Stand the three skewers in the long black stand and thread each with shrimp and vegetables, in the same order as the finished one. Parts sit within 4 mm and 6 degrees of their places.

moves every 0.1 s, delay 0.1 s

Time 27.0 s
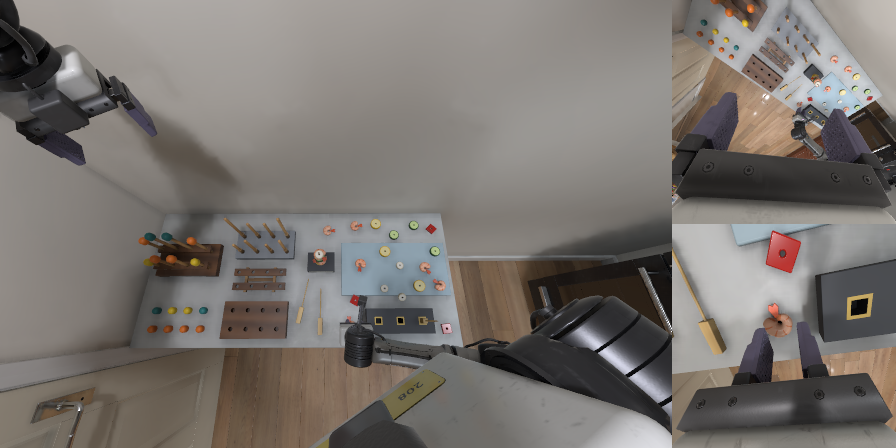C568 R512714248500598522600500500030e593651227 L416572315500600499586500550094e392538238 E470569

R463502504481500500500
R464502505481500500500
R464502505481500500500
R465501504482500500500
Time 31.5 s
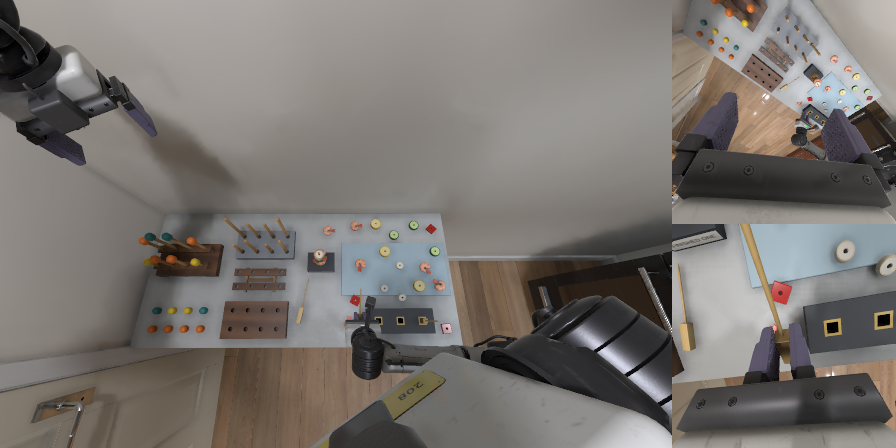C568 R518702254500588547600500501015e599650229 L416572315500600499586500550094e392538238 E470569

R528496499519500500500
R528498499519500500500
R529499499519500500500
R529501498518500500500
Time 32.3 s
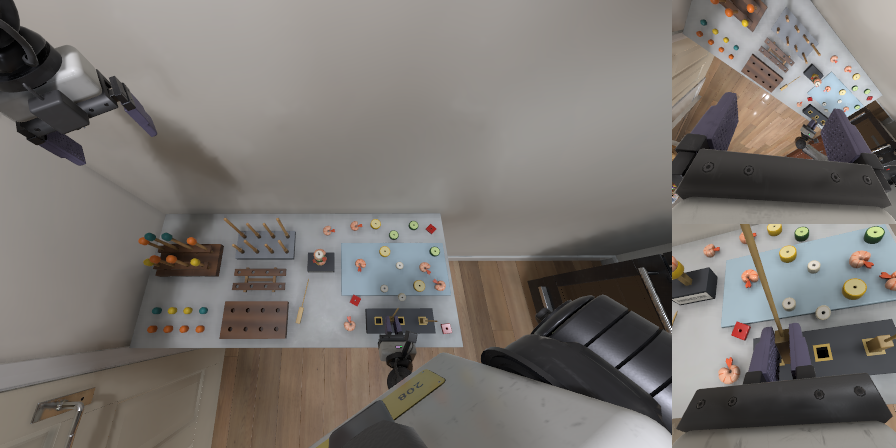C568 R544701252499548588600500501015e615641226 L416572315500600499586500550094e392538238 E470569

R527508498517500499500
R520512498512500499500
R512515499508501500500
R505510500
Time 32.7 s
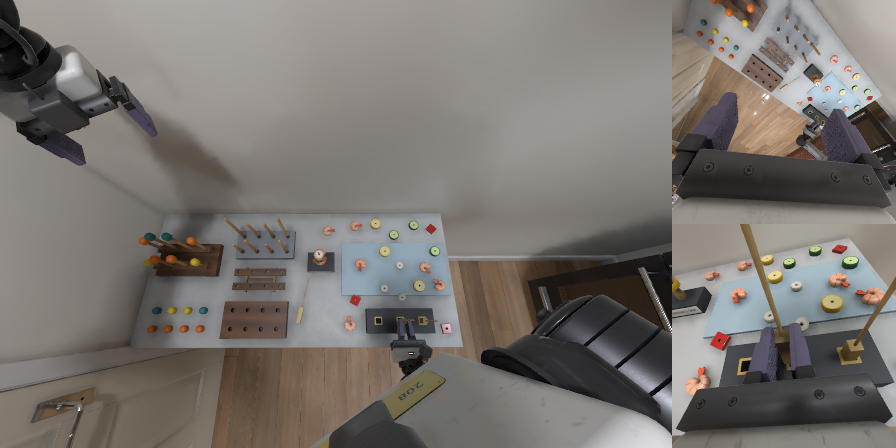C568 R554705252499528596600499501015e615641226 L416572315500600499586500550094e392538238 E470569

R501504500
hold
hold
hold
R500502501
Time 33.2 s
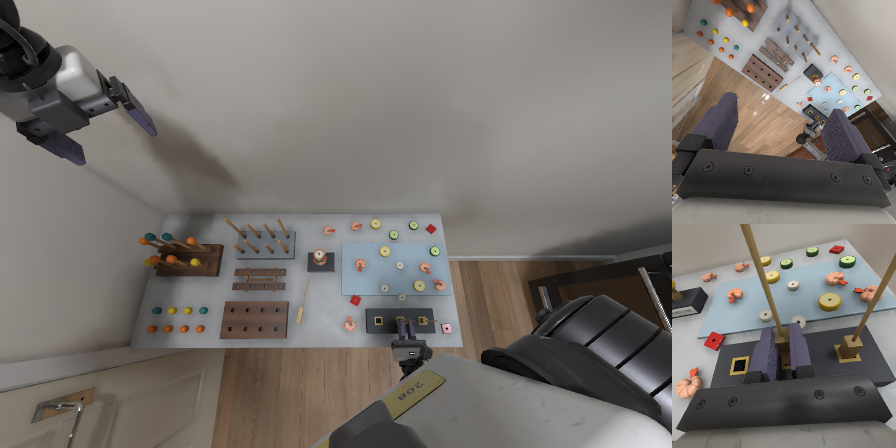C568 R554707252500526597600500500015e614642225 L416572315500600499586500550094e392538238 E470569

R500504501
R500505501
R500506500
R500506500
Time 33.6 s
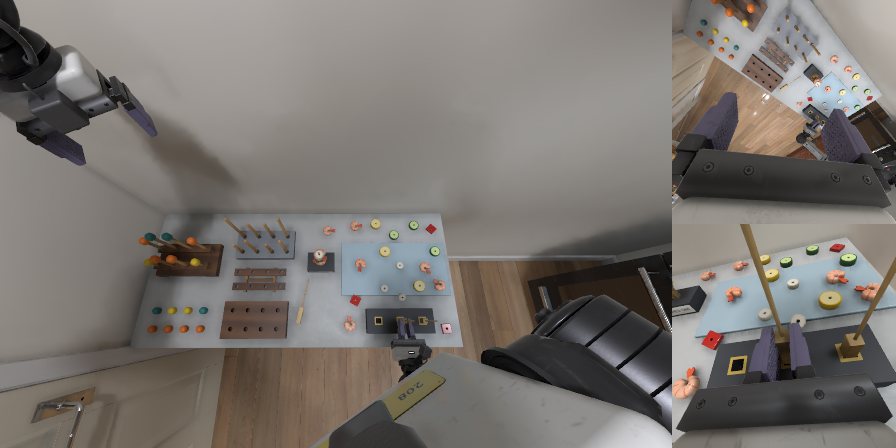C568 R554709252500526597600500500015e613642225 L416572315500600499586500550094e392538238 E470569

R500506500
R500506500
R500506500
R500505500
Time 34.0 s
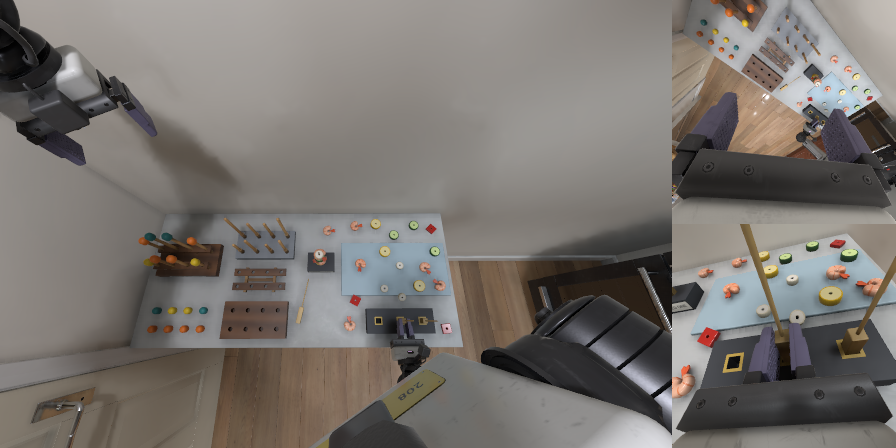C568 R554712252500526597600500500015e611643225 L416572315500600499586500550094e392538238 E470569

R500505500
R500506500
R500506500
R500505500
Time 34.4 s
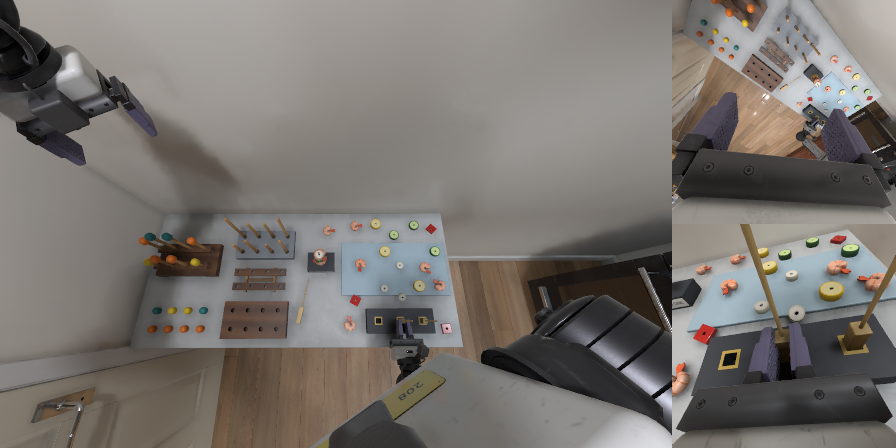C568 R554714252500526597600500500015e610644225 L416572315500600499586500550094e392538238 E470569

hold
hold
R500500500500500500515
hold
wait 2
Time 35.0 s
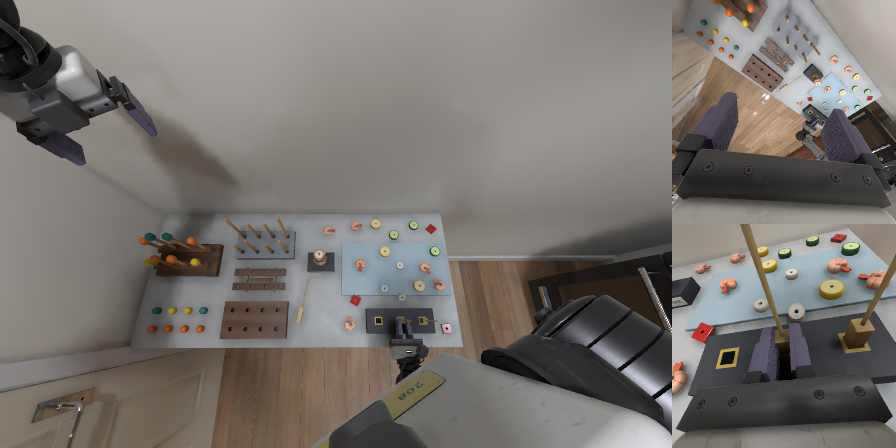C568 R554715252500526597600500500015e609644225 L416572315500600499586500550094e392538238 E470569

hold
hold
hold
hold
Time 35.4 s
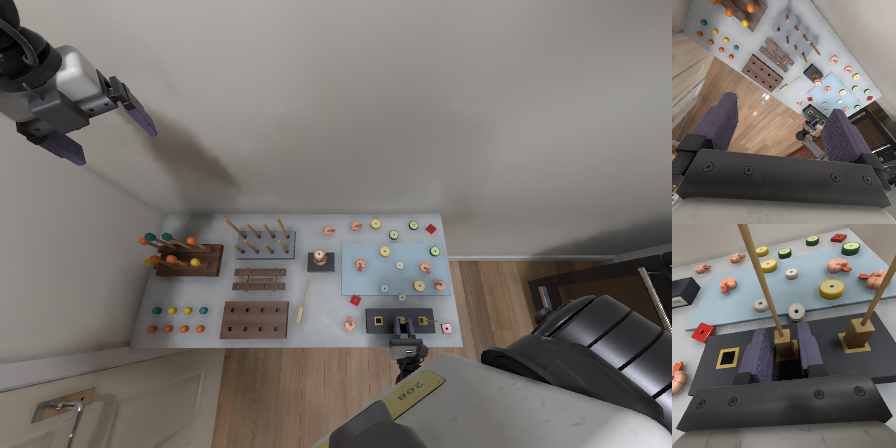C568 R554715252500526597600500500030e609644225 L416572315500600499586500550094e392538238 E470569

hold
hold
hold
hold
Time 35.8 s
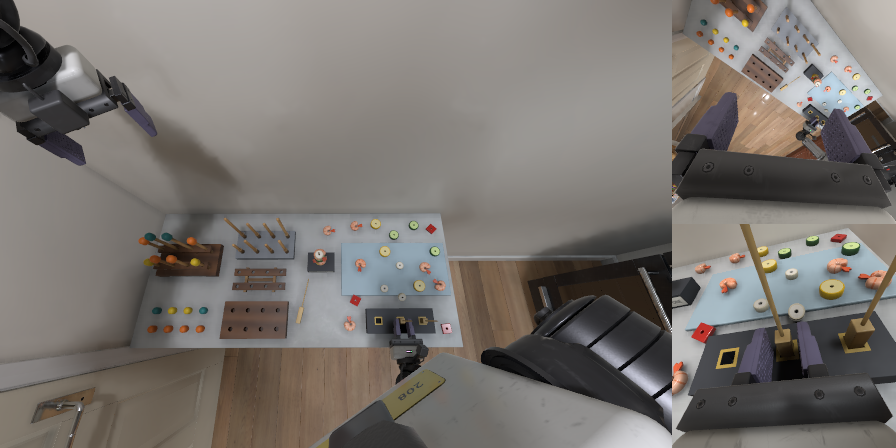C568 R554715252500526597600500500030e609644225 L416572315500600499586500550094e392538238 E470569

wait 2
R500495489
R498491478499500500493
R487489475493500500500
R475491482488501500500
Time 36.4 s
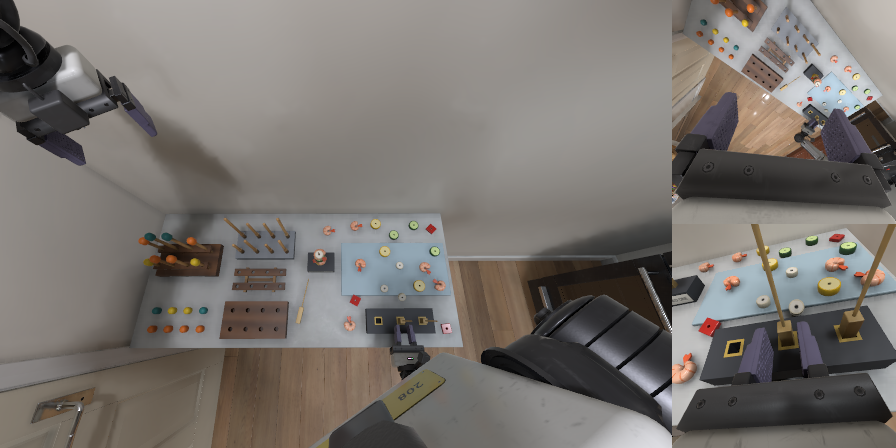C568 R554712246500527596600500500030e609644222 L416572315500600499586500550094e392538238 E470569

R465495494484502501500
R462500503481503501500e488506500
R461501509480503501500
R460502510481502501500
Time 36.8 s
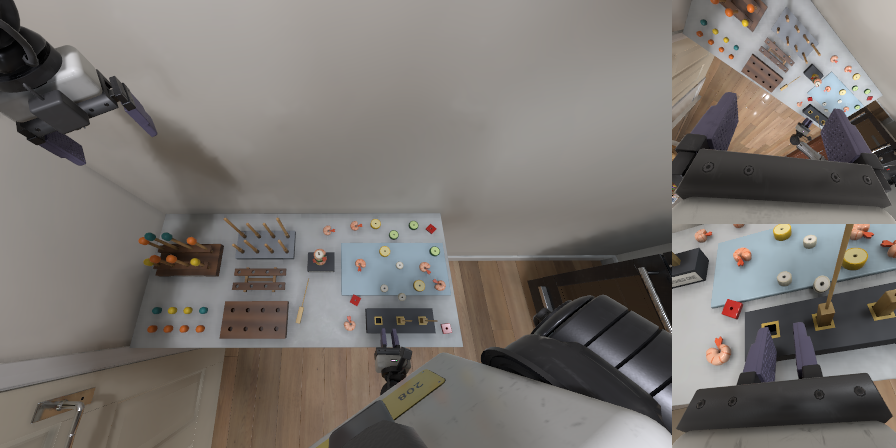C568 R539711244503550586600500497023e607644219 L416572315500600499586500550094e392538238 E470569

R461502509481502501500
R460502509480503501500
R460502509480503501500
R461502509481502502500
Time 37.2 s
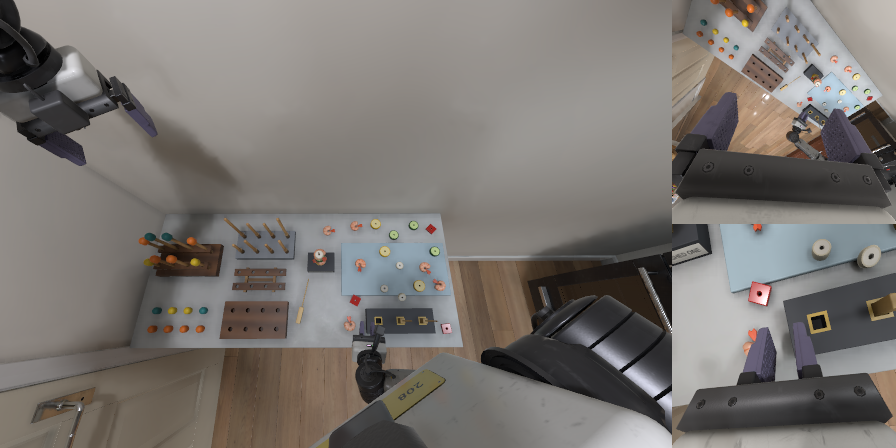C569 R524714246505573568600500493023e599650217 L418574313500600499587500550094e394540236 E470569

R462502509481502502500
R461502509480503502500
R460502509480503502500
R461502509480503502500
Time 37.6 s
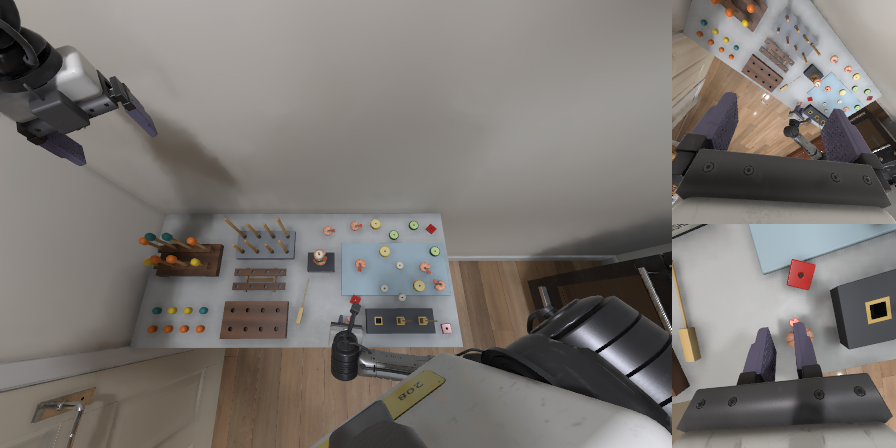C569 R507715249505589544599500489023e586655219 L418574313500600499587500550094e394540236 E470569

R461502509481503503500
R461502509481502503500
R461502509480502503500
R461502509481503503500
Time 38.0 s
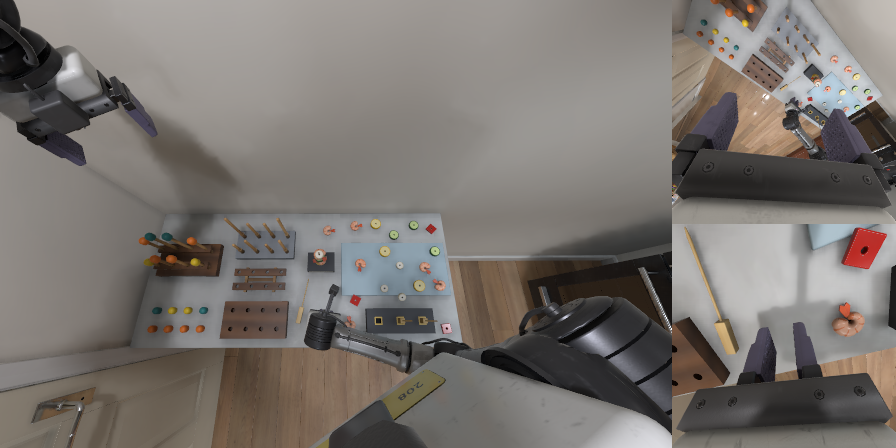C569 R493715253503598521599500486023e569658224 L418574313500600499587500550094e394540236 E470569

R461502509481503503500
R463501508482502504500
R470500507485502504500
R479501504489502502500e479498515
